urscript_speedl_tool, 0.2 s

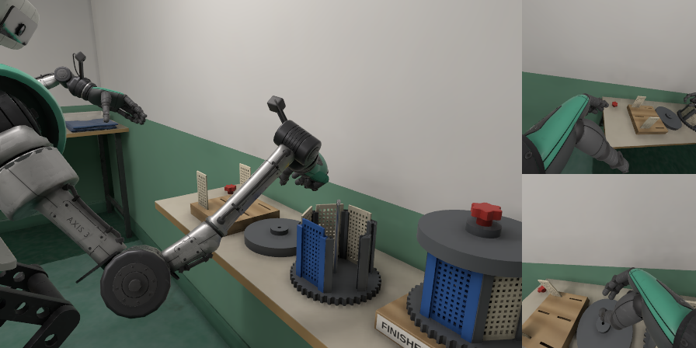R 67 247 811, -39 68 62, 84 -1 54, 22, tips 15 28 124, 24 65 126, 7 65 125, -10 39 64, -21 39 59. L -413 151 1148, 52 64 -56, -71 -2 -70, 96, tips 15 12 123, 21 -106 124, 4 -106 125, -13 -107 122, -28 -104 102. Base. Camera 413, 0 28 96, 100 1 0

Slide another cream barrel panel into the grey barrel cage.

speedl(in_tool([0.165, -0.084, 0.190, 0.04, -0.01, -0.01]), a=5) # right
rq_move(195) # right
set_thumb([0.000, 0.000, 0.000]) # right
set_index([0.000, 0.000, 0.000]) # right
set_middle([0.000, 0.000, 0.000]) # right
set_ring([0.000, 0.002, 0.006]) # right
set_little([0.000, 0.000, 0.000]) # right
speedl(in_tool([0.000, 0.000, 0.000, 0.00, 0.00, 0.00]), a=5) # left
rq_move(0) # left
set_thumb([0.000, 0.000, 0.000]) # left
set_index([0.000, 0.000, 0.000]) # left
set_middle([0.000, 0.000, 0.000]) # left
set_ring([0.000, 0.000, 0.000]) # left
set_little([0.000, 0.000, 0.000]) # left
set_base([0.000, 0.000, 0.00])
